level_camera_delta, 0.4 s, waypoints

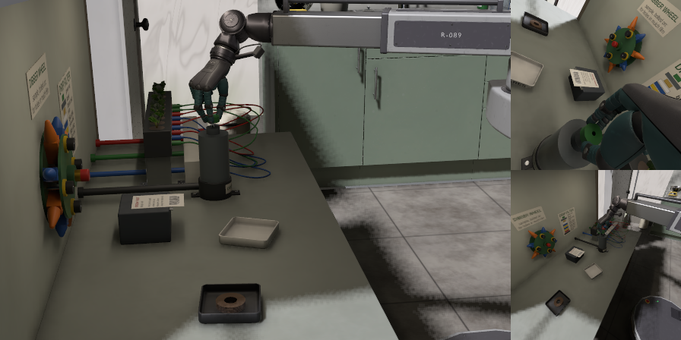R -113 479 1754, 0 100 0, -63 0 -78, 22, tips 15 27 122, 24 64 123, 7 66 122, -8 29 64, -17 31 56. Camera 1486, -1 33 94, 100 2 0

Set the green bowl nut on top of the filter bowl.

R499508500500500500486t503525490i498486496m499487495r500500498l500500501
